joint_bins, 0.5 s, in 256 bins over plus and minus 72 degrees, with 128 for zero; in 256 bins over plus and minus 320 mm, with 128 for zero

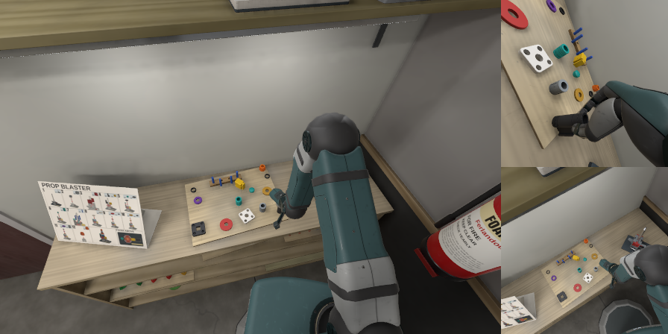R joints -19 53 126 -40 -31, 503 147 85, 24 -25 -94, 73 68 1, 11, tips 15 28 124, 15 63 125, 6 44 68. Torso joints 781. Base. Head 11 51. Camera 14 187 927, 61 12 -78, 19 -98 0

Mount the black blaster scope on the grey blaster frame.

132 126 125 140 172 0 128 128 128 128 128 128 128 128 127 128 128 128 128 128 128
